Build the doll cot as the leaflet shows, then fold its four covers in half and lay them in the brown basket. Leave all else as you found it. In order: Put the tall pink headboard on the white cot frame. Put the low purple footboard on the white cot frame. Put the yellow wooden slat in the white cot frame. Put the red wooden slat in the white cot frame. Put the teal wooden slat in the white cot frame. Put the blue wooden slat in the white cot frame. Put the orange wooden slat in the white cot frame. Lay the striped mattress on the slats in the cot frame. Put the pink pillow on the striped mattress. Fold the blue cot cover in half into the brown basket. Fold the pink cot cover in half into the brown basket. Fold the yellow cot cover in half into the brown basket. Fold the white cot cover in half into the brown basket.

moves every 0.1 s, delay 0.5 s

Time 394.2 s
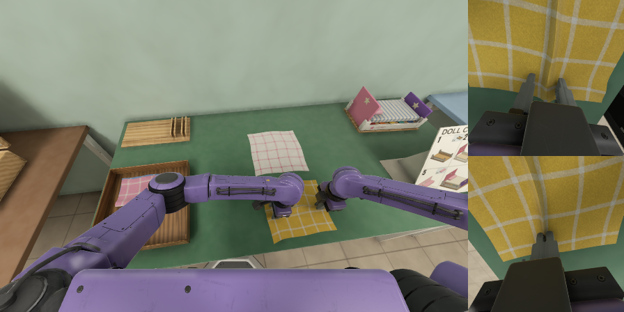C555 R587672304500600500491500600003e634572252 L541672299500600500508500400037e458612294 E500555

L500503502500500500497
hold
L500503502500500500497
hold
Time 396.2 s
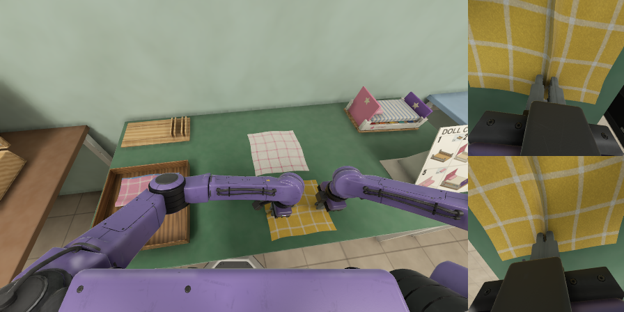C555 R587672304500600500491500600003e634572252 L541672299500600500508500400012e458612294 E500555

hold
R500498502500500501497 L500498502500500501497
R500493502 L500492502
R500486501500499500500 L500485502e500495503
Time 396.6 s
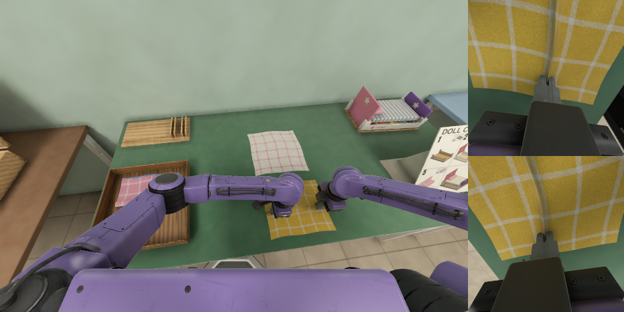C555 R587672304500600500492500600003e634572252 L541672299500600500509500400003e458612294 E500555

R500480499500498500500 L500478500499499500505e499493504
R499472499500497500500 L500472500499498500500e499489506
R499466502500498500505 L500466501499498500500e499483509
R499460504 L499461503e499480510
R499457506 L498457505e499477511
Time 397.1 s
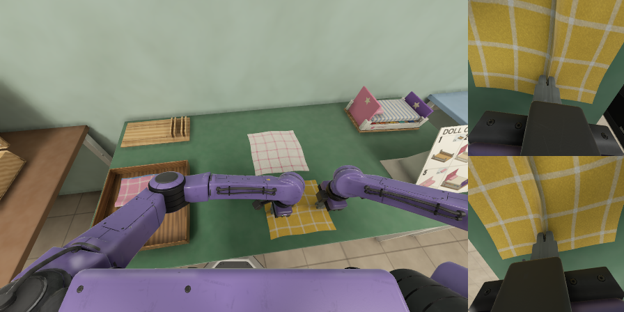C555 R587671304499600500491500600002e634572250 L541670299499600500509500400002e458611294 E500555

R498454506 L497454507e499475511
R496452506500501500500 L495452509500502500500e498473512
R491452506500503500500 L491452512500503500500e494472512
R485454506499505500500 L485454514500505500500e488472512
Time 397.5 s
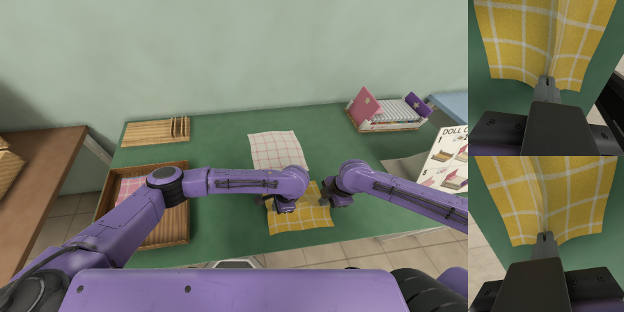C555 R587661304499600500489499599002e635575244 L541661299500600499511499401002e458608296 E500555

R475457506499506499500 L475457515500506500500e479475511
R465462506499506499500 L464463515500506501500e469479510
R454471504500506500500 L454471514500506501500e459484508
R447479503500506501500 L446479513500505501500e451490505
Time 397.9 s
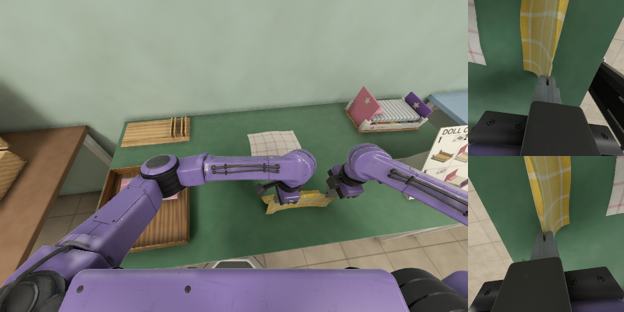C555 R586647306499600501489499599002e636577239 L540647301500600499511499401002e457600300 E500555

R441487501500506501500 L441487511499506501500e446494501
R439492500500505501500e468459549 L439493509499506501500e443500497
R440496499500504501500e464465547 L440497507499505501500e444502492
R443499498500504501500e464473543 L444500504500504501500e448503489
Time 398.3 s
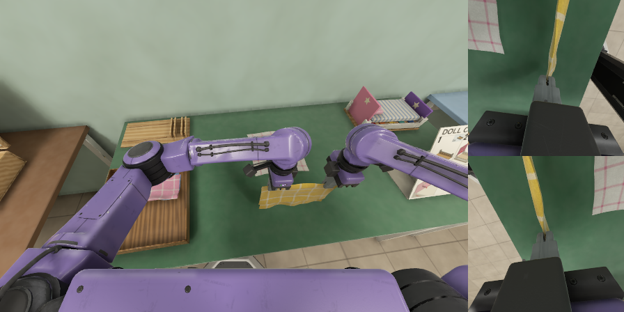C555 R579632308500600500496500600002e634568246 L533632306500600500504500400002e450591304 E500555

R452500497500503501500 L453501503500503501500e457502488
R463501497500503501500 L464501501500503501500e467502489
R477500498 L478501501
hold
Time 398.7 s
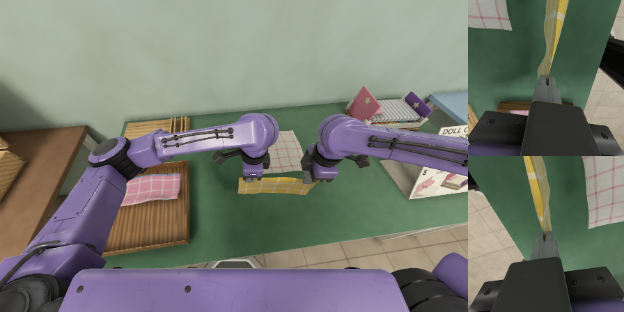C555 R558626309501600500503500600002e626552262 L511625311500600500496500400002e432588305 E500555

hold
hold
hold
hold
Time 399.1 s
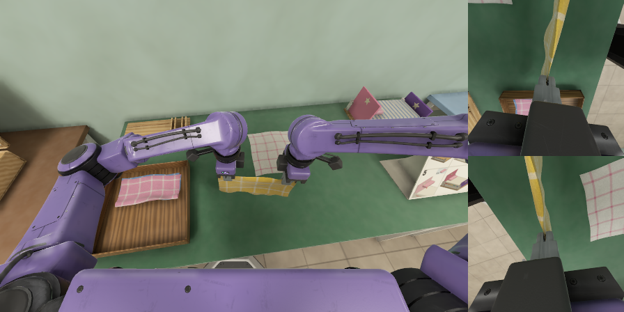C555 R542626308501600500507500600002e615544275 L496625312500600500493500400002e417590301 E500555

hold
hold
L500500499
hold
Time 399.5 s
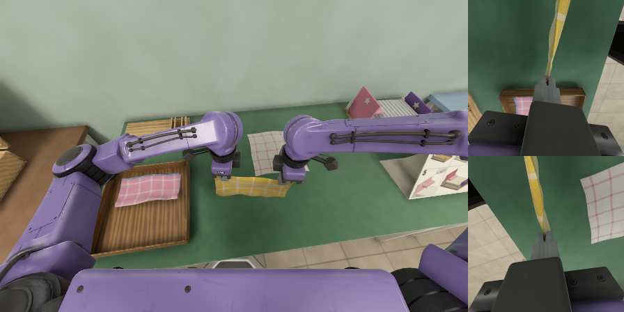C555 R540626308500600500507500600002e613543276 L494626312499600500492500400002e414590300 E500555

hold
hold
hold
B500500508
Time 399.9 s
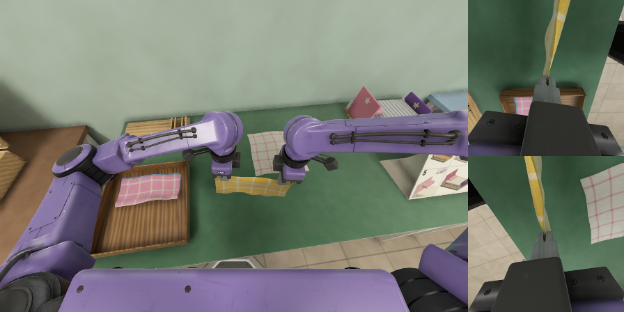C555 R540626308500600500507500600002e613543276 L495626312499600500492500400002e414590300 E500555

B500500523
R499500500 L499500500 B500500541
L497500500 B500500555
B500500564
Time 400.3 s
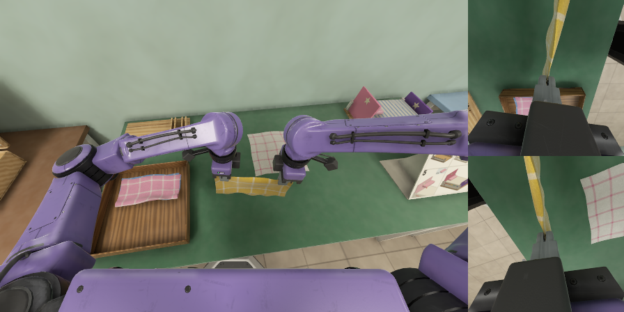C555 R540626308500600500507500600002e613543276 L495626312499600500492500400002e414590300 E500555

R498500500 B500500568
B500500566
B500500559
B500500547
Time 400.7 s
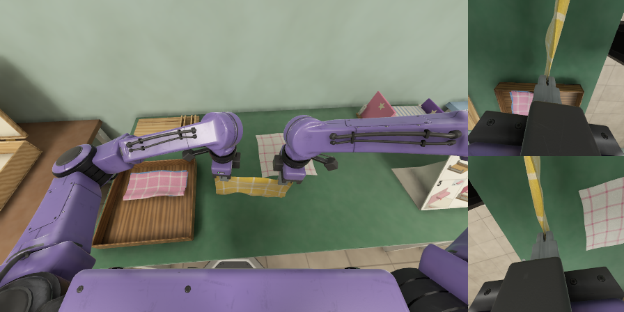C555 R540626308500600500507500600002e612543276 L494626312499600500492500400002e414590300 E500555

B500500532
B500500514
R502500499 L502500499
R503500499500500501500
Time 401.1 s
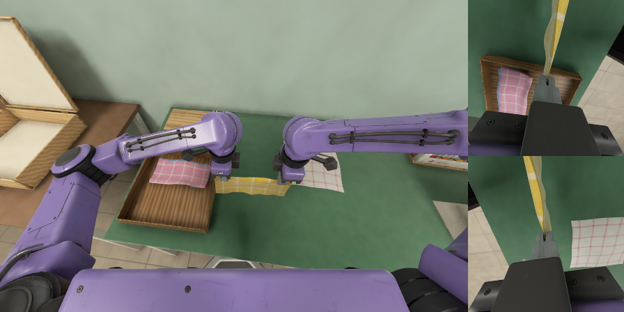C555 R540626308500600500507500600002e614543274 L494626312499600500492500400002e416590302 E500555

hold
hold
hold
hold
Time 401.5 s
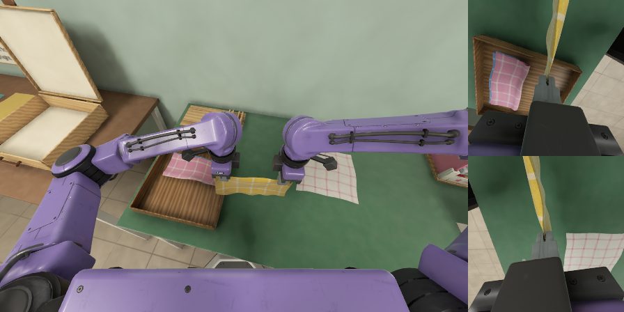C555 R540626308500600500507500600002e613543277 L494626312499600500492500400002e414590300 E500555

hold
hold
hold
hold
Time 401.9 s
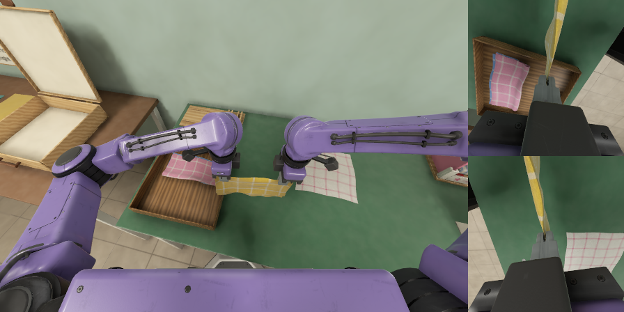C555 R540626308499600500507500600002e613543276 L494626312499600500492500400002e414590300 E500555

hold
hold
hold
hold
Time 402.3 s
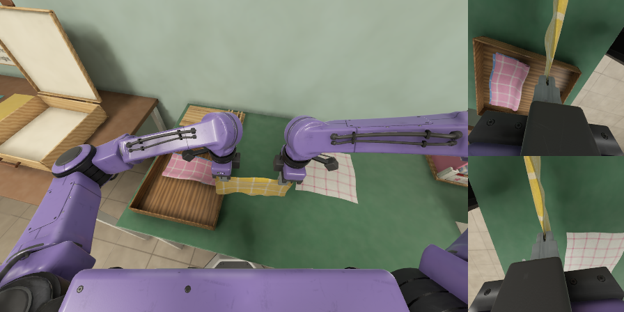C555 R540626308499600500507500600002e613543276 L494626312499600500492500400002e414590300 E500555

R480500497500501500500 L480500498500501500500
R459500494500502500500 L460500497500502500500e464501482
R442500491500502500500 L444500496500503500500e450503472
R436499491500503500500 L438500496e449503467
R437499490500503501500 L438500496500503500500e450501462
R439500490500503501500 L440500495500503501500e452499458
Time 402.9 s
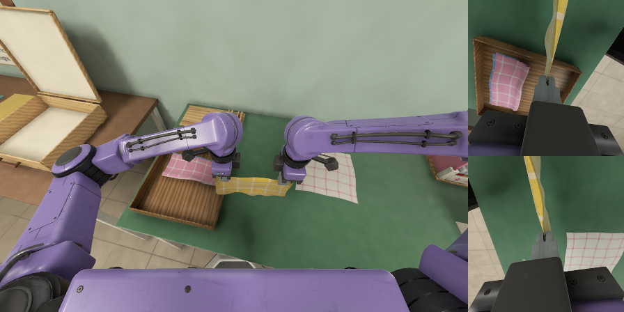C555 R540626308499600500507500600002e613543276 L494626312499600500492500400002e414590300 E500555

R440500490500503501500 L441500495499503501500e455498454
R439500490500503501500 L441500495499503501500
R438500487500503501500e443498512 L439501493499503501500
R439501485500503501500e443501508 L440502490500504501500
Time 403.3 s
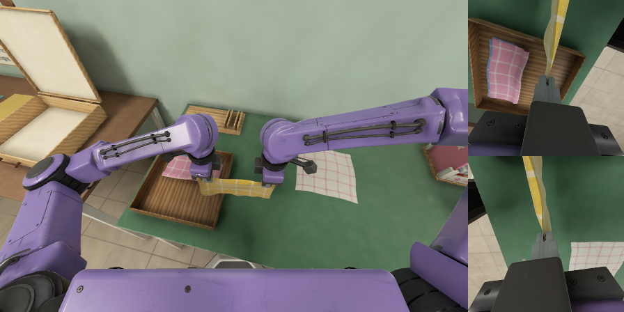C555 R525626306500600500510500599002e599538285 L479626311500600500489500401002e400591292 E500555

R440502482500503501500e444503504 L441502488500504501500e466473439
R441502481500504501500e444504500 L442502487500504501500e471464437
R441502481500504501500e444505497 L442501487500503500500
R444503482500503501500e448507495 L445503487500503500500
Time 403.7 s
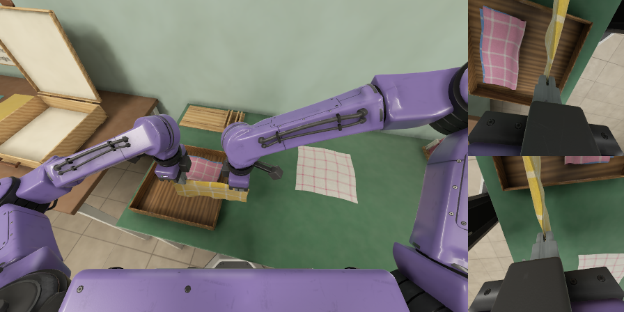C555 R506626303500600500513500599002e578535292 L461626309500600500486500401002e383590277 E500555

R460509486501502501500e462508496 L461509489
R479515490 L479516492
R494523496 L494523497
R500528500 L500528500
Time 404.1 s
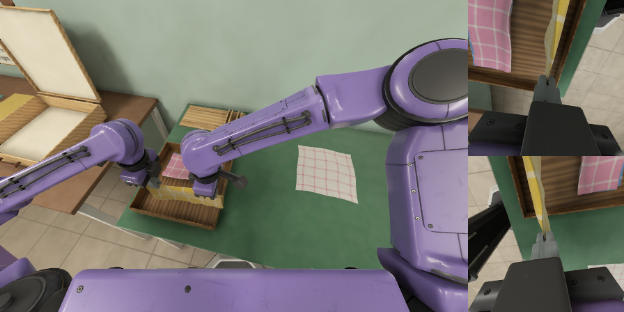C555 R483627298500600500518500598002e559535294 L438626306499600500481500402002e371582257 E500555

R501529502 L501528501
R500525503 L500525502
R501520505 L501520505
R502515508e500512506 L503515509
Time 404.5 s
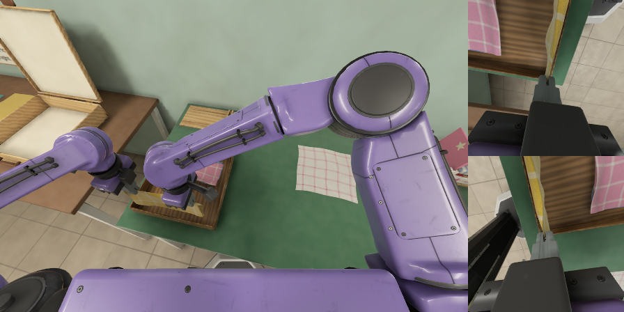C555 R469629292500600501520499598002e545538294 L424629302499600500479500402002e368573240 E500555

R504512512 L504511512
R504509513 L504509513
R502508506 L501508506
R499506497 L499506497
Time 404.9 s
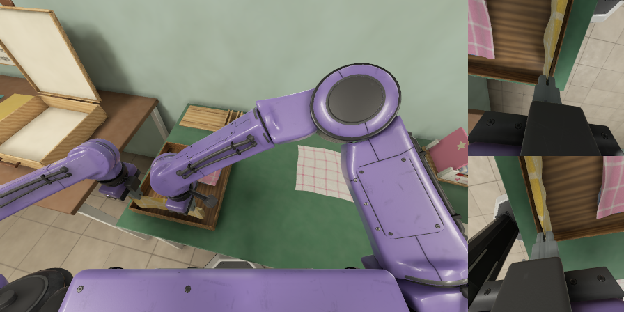C555 R468638292499600500521500598002e540542294 L423638302499600499479499402002e367574240 E500555

R498504490 L498504490
R498502488 L498502488
R499501492 L498501491
R499501496
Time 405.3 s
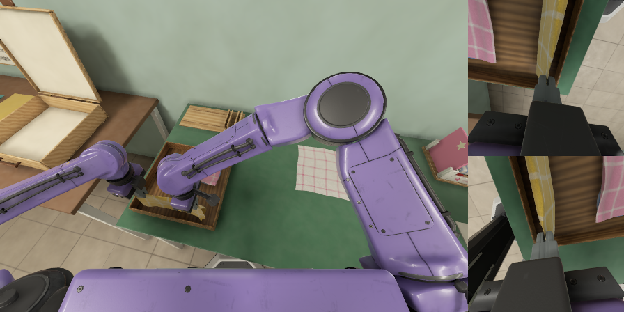C555 R469644296499600500521500598002e541545296 L424643305499600500479499402002e368577244 E500555

hold
hold
hold
hold
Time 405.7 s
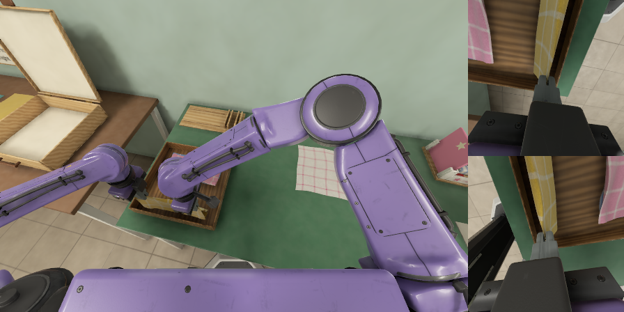C555 R468645294499600501521499598002e540545296 L423645304499600500479500402002e368577243 E500555

hold
hold
hold
R502499506498502500500 L502499509498502500500
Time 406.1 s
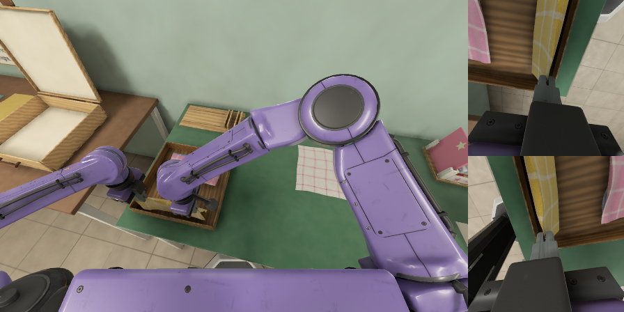C555 R468646293499600501521500598002e539545295 L423645303499600500479500402002e368576241 E500555

R503499512495503501500 L504499517496503501500
R504502517491504502500 L505501522492503502500
R504506519488503503500 L505505522489502503500
R504512522486501504500 L506511523486501504500
R505516526484499504500 L506516525484500504500e521530547
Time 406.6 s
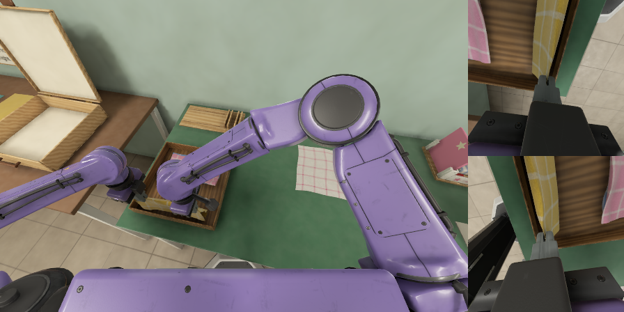C555 R468646293499600501521500598002e539545295 L423645303499600500479500402002e368576242 E500555

R506521528483498504500 L506521527483499505500
R507524530482498504500e511553512 L506524527482499505500
R507526529482499505500e506553508 L506526526482499505500
R506526527482499505500 L506525524483499504500
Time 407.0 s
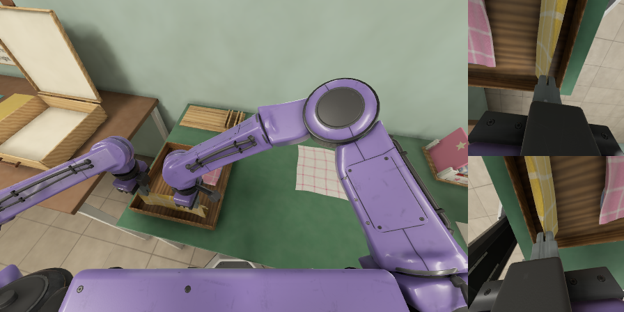C555 R469646298497600492524508597002e543549299 L424646309497600492476491403002e370582251 E500555

R506525522484500504500 L505524521484499504500
R504523518486499503500 L503522517486499503500
R503518512487500503500 L502519512487499503500
R502514508489500503500 L501514508489500503500
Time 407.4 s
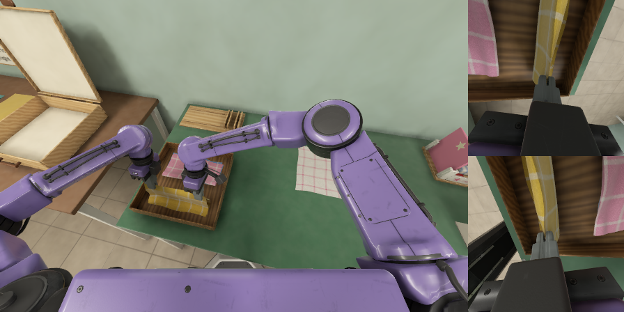C555 R470652306494597475522526594002e548564304 L426651316493596474477474406002e378592268 E500555

R501508504492500502500 L501508504493500502500
hold
hold
hold
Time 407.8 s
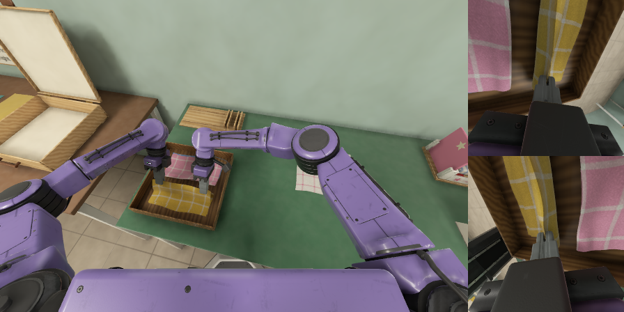C555 R473661315489588453519548586002e547580304 L428661325489587453480451415002e390597282 E500555

hold
hold
R501499502499501500500 L501500504499501500500
R501499504498502500500 L502499507498502501500
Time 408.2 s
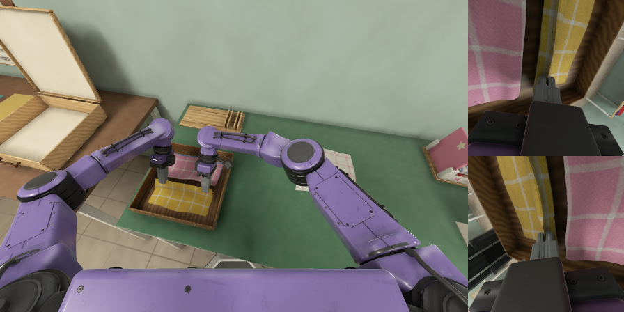C555 R473665317487582444517558580002e543588301 L428664327487582444482442420002e396598287 E500555

R501499504
hold
hold
hold
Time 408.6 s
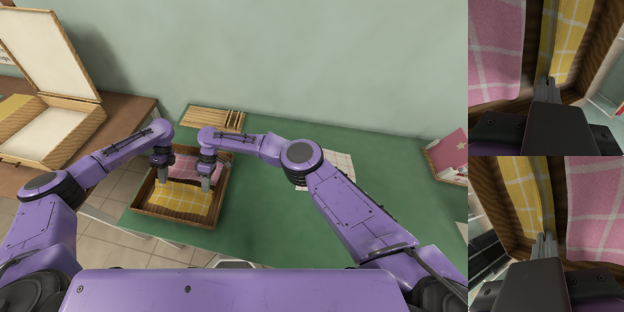C555 R473665317487582444517557580002e543588302 L428664327487582444482443420002e396598287 E500555

hold
hold
R500499500500500500518 L500499501500500500518
R500499501
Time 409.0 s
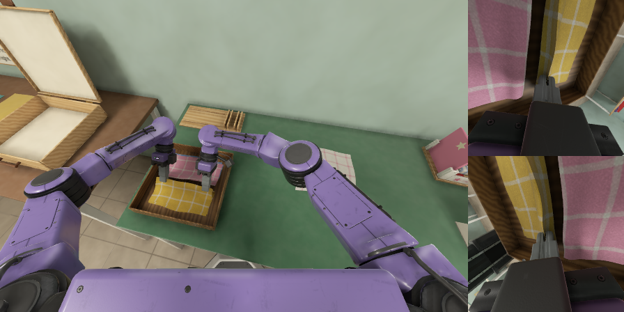C555 R473665319486581443519559579002e542588301 L429664329485581443481441422002e399598289 E500555

R501498502500499500500 L500498501
R501497503 L501497502
R501495505 L501496504500499500500
R501494507 L502494507e504492506
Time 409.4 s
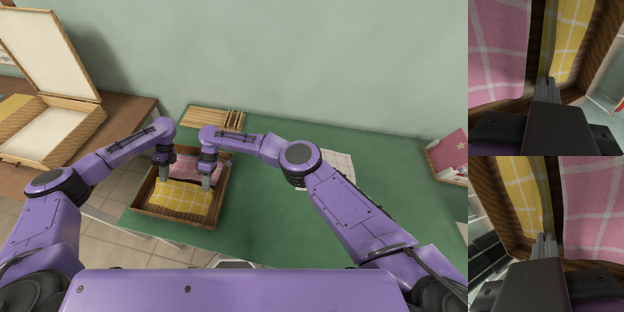C555 R474665319486581443519559579002e542589301 L429664329485581443481441421002e399598289 E500555

R502491510502499500500 L502491510501499499500e503488506
R503488513504499499500 L503487512504499499500
R504483515508499498500 L503483514508499498500
R504479516512499498500 L503479514512499498500
